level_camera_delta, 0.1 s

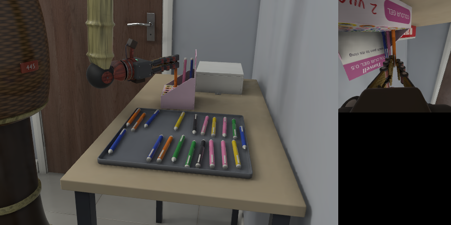R 16 211 1109, 77 -4 64, -64 -1 77, 9. Base. Camera 347, 1 34 94, 100 -2 0

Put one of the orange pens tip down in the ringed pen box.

R504508503496500504491 B500500500
